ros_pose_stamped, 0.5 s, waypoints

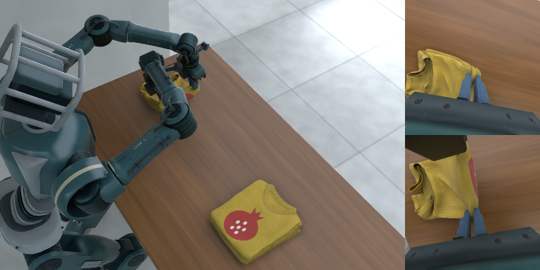R 464 79 894, 21 1 -98, 5 -100 0, 8. L 598 84 894, 15 0 -99, 5 -100 1, 8. Base. Camera -117 -928 2132, 38 50 -78, 82 -57 4
right_pose: {position: {x: 0.4645, y: 0.0795, z: 0.8939}, orientation: {x: -0.994, y: -0.023, z: -0.105, w: 0.002}}
right_gripper: {position: 0.0080}
left_pose: {position: {x: 0.5981, y: 0.0837, z: 0.8938}, orientation: {x: 0.997, y: 0.026, z: 0.074, w: 0.002}}
left_gripper: {position: 0.0083}
base: {forward: 0.0000, left: 0.0000, turn_left: 0.000}

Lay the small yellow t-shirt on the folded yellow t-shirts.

right_pose: {position: {x: 0.4178, y: 0.0682, z: 1.0906}, orientation: {x: -0.994, y: -0.027, z: -0.102, w: 0.003}}
right_gripper: {position: 0.0072}
left_pose: {position: {x: 0.5514, y: 0.0741, z: 1.0911}, orientation: {x: 0.997, y: 0.027, z: 0.079, w: 0.000}}
left_gripper: {position: 0.0077}
base: {forward: 0.0000, left: -0.0002, turn_left: 0.000}
